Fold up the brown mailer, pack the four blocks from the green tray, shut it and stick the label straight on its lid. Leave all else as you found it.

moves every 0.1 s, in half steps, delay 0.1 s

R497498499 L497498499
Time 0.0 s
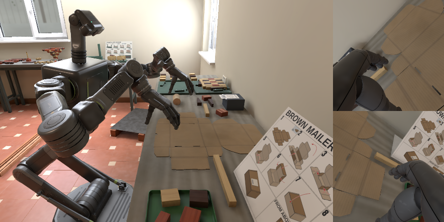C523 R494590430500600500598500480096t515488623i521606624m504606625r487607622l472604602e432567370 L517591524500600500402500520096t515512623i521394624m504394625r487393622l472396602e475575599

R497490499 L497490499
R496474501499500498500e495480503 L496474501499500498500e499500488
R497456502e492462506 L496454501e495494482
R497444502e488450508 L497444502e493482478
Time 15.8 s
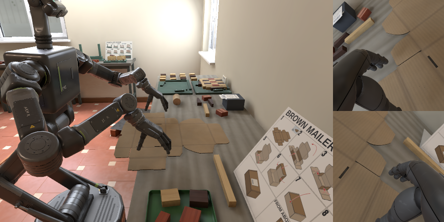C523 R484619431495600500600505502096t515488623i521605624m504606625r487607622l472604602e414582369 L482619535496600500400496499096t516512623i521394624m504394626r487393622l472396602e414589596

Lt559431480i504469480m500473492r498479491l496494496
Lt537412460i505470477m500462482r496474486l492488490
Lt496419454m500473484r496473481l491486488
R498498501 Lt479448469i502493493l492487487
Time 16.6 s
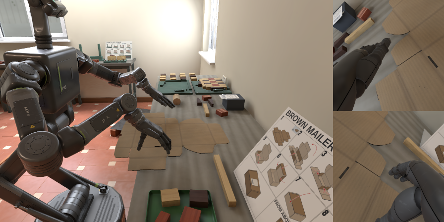C523 R484619432495600500600505502096t515488623i521605624m504606625r487607622l472604602e414582369 L482619535496600500400496499029t558397575i526360601m505347602r482356598l461379588e414589596

Rt548539497i502520490m500516497r499508497l499502499
Rt559569480i504528483m500530490r498521491l496506496 Lt501500500
Rt537588460i505531476m500538481r497526486l492512490 Lt500500499
Rt495581454i504519483m500525485r496526482l491514488 Lt499499500
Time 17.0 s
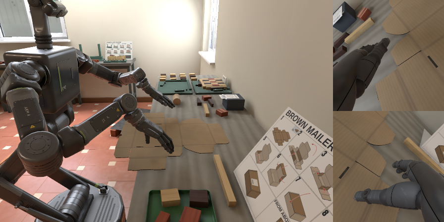C523 R484619432495600500600505502078t573537614i524628612m504630620r486622616l469608600e414582369 L482619535496600500400496499029t557397575i526359601m505347602r482356597l461380589e414589596

Rm500513489r497516486l492513487 Lt497499500
Rt483521487i500503496m500507493r498509491 Lt496498500
Rt492507497r499505495 Lt501500500
R497500502502496499500t495503499l499502497 L501500502499502498500t501500500
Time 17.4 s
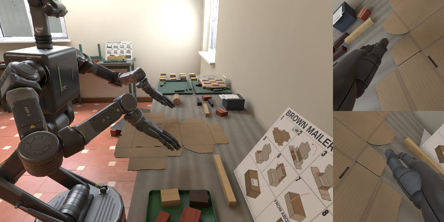C523 R484619432496600500600504502031t559601576i527643598m504652604r483643599l461621588e414582369 L482619535496600500400496499027t554395574i526359601m505347602r482356597l461380589e414589596

R489506515505476494500t496502500 L517506515496518491500t502501500
R480514531511456488500t498501499 L534516532494536480500t499500500
R475518539515444483500 L542520544492546474500t501500500
R474518540515442483500 L545520544489548473500t499500500
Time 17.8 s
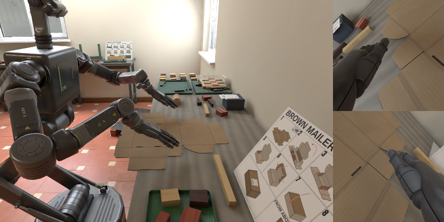C523 R482622436501600505597498523030t555604575i526643597m504653602r482645597l461620589e410582367 L488622539504600497401504515028t555396574i526359601m505347602r482356597l461380589e409587600

R475518539515440483500e471486476 L546520543488550472500t500500501
R476518536515444483500 L544520540489548473500e481466530
R480516531514450485500 L540520538491542477500e499464520
R484514526512458489500 L540516533491534480500e507478507
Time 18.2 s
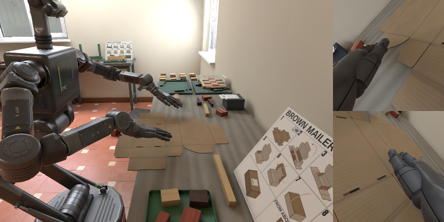C523 R477626444508598517579483559030t555604574i526644597m504653602r482645597l461620589e404580362 L497626547519597486415523547028t556396575i526359601m505347602r482356597l461380588e403581608

R487510523510462490500 L537518530493530483500t500500499
R485512525511460488500 L542526530495530486500e520534472
R484514526511458488500 L546534525496532491500e532562447
R481518530513456487500 L543536517494530492500
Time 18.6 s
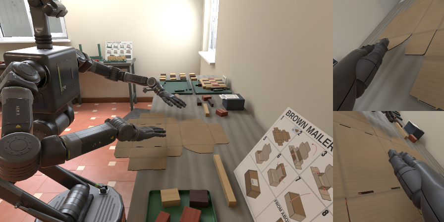C523 R474628450510596527557473577030t555604574i526644597m504653602r482645597l461620589e404579361 L506631553525594477430534563028t555396574i526359601m505347602r482356597l461380588e406581606

R482522534513448484500 L524522508497520495500
R479536533513446484500
R481558530513456487500
R486574519508470490500
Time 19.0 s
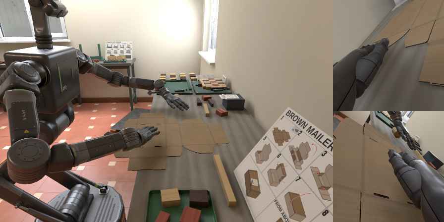C523 R471635457508592539524461589030t555604574i526644597m504653602r482645597l461620589e406585366 L511635555524593472439537570028t556396574i526359601m505347602r482356597l461379588e411589598

R494562509503484491500
R501540502501496487500
R507518500500500478500
R509506499499500470500
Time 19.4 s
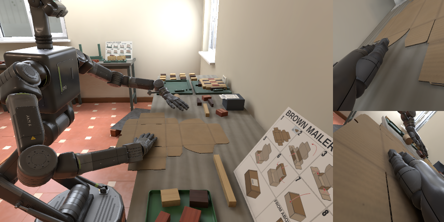C523 R470646459511590542512456589030t555604574i526644596m504654601r482645597l461621588e405595373 L511635555524593472439537570028t556396574i526359601m505347602r482356597l461379588e411589598

R511504498498500465500t503499501l500502497
R511502498500500464500
R512500499499500467500t501499501i501499501
R512498499499502467500t498500501l499502496
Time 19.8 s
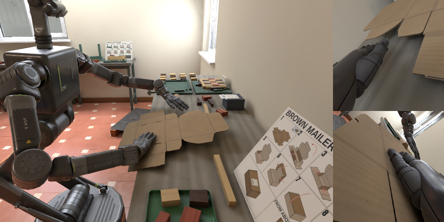C523 R473646459529585543502454589030t557604574i526644596m504654601r482645597l461621588e401598373 L511635555524593472439537570028t556396574i526359600m505347602r482356597l461379588e411589598

R512498499498502465500i501498502e478514503
R512498499497500468500e482514505
R509500499498500479500t498500501e489510505
L503500491499502498500
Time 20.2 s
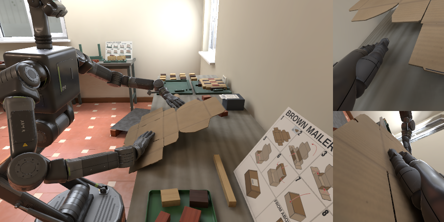C523 R476645459548576543492455589030t556604574i527644596m504654602r482645597l460621588e396601374 L511635555524593472439537570028t556396574i526359600m505347602r482356597l461379588e411589598

R502502499l500502497 L509502460497512499500
Rt498500501i500499502m500499501 L514502432496520498500
Rt498501501 L517500418496524498500
L517498418496526498500
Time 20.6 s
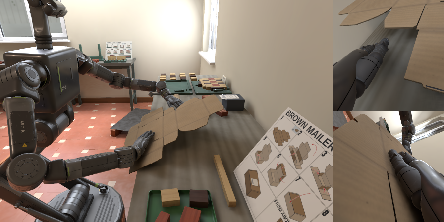C523 R476645459551575543490455589030t554604574i527644596m504654602r482645597l461621588e396602374 L512636547523592469445539574029t556396574i526359600m505347602r482356597l461379588e415591593

Rt499500501i500498502 L517490418496528498500
Rt500499501i500497503 L516482421496528498500
Ri500497502 L515472422496528498500
R501502497498502504500i500499501 L514468425496528498500
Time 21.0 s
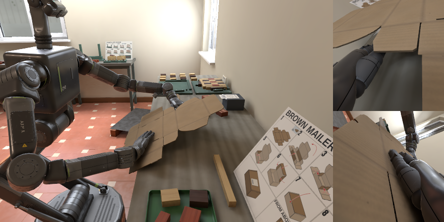C523 R476645459551575543490455589029t554604575i527643597m504654602r482645597l461621588e395602374 L516633528517591461463542583029t556396574i526359600m505347602r482356597l461379588e426592582

R496506498500502517500t500500501i500499501m501499501 L514466425496528498500
R492508498499500530500t499500501 L513468433496524498500i500498497l500498498
R489510498498500536500t501500500r500500499l499501498 L506478459497514499500
R486512500494500538500t501500499r501500500l499500499 Li501497496l500500499
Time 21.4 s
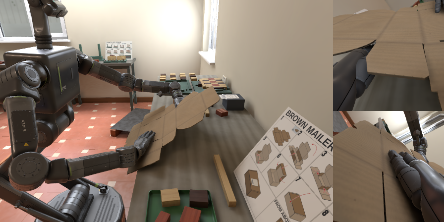C523 R475645459540580544496453588030t554604576i527643597m504654601r481647596l460624584e397600374 L519627514510589456480545587028t555396574i526359601m505347602r482356597l461378587e437588569

R486514500493500539500i500501500r501498502l500497503 Lt501500500i501497496l500499499
R486516500494500541500l499496503 Ll500500499
R486518500493500543500m500497503r501496505l499496504
R483520500492500544500i500500499r501496505l498495504e538480503 Lt500499499
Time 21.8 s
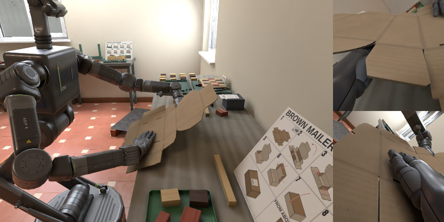C523 R472645459524586545505452588030t555604575i527644597m505655600r482648593l461626581e401597373 L519627513510589456480545587029t555397575i527359601m505347602r482356597l461377585e438587567

R484518498490500546500i500501498m499497504r501495505l498495504 Lt501499498
R487514495492500542500i500500499m499497503r500495506l497495503 L497490499502500499500t502500498
R491512497493502529500m498497503l497496503 L486478493503504501500e493494522
R495512496l497497501 L472470488503506501500t504500498
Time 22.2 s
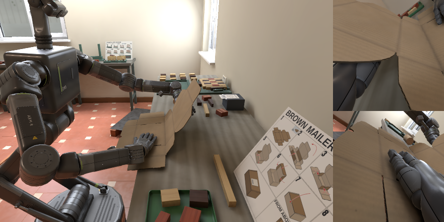C523 R468646460499589545516456588030t555604575i527644596m506654601r483647594l461626582e407595374 L519626513510589456480545587028t554396575i527359601m505347602r482356597l461378585e438587568

Rm498497504r499494507l497498500 L464466486504506499500t502500499
Rr499493508l497498501 L459470487506506501500
Ri500499502m497496505l498497502 L459474487504506502500t504501499
Rm497495506r498492509l499497503 L458480488504506502500t505501499
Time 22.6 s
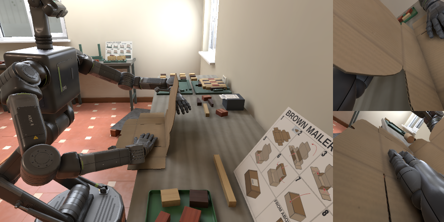C523 R468646460497590544518457588031t555604575i527644596m506655600r483647595l458624580e407595374 L512620510507591459484542589027t553395574i527359601m505347602r482356597l461378585e435586574

R498510497r498491509l500497504 L454488493504504502500t506502499
Ri500499501m497495506r498491509 L452496497503502505500
Rr498491509l500497504 L451502499503502505500
Rm496495505r498491509l500497504 L452506501503502505500
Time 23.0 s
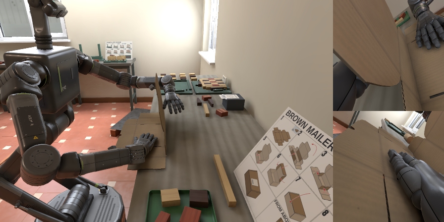C523 R468646460497589545517456588030t555604575i527643597m505654601r483646596l458624582e407595374 L503619508504592461485539591028t555396574i527359601m505347602r482356597l461378585e431587580

Rm496496505r498491509l501497504 L452508501502502506500t504502500
Rm496495505r498491510l501497505 L453514503503502508500t505502500e476502526
Rm497496505 L458520502503500505500
Ri500500499m497496504l501497505 L460524501503500505500t506502500
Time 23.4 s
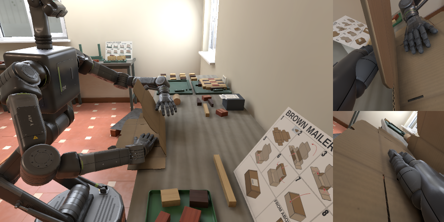C523 R468646460498589545517456588030t555604575i527643597m504654602r483646596l459624583e407595374 L493621509499593464484536592029t557397573i527359601m505347602r482356597l461378585e426589585

Rm497497503r498491510l502497505 L462530501502500506500t504502500
Rm497495505r498491509 L465532502502498506500t502502501
Ri500501500m497496504r498492508 L470536501503498505500t500501501
Rm497497503 L474534501503498505500
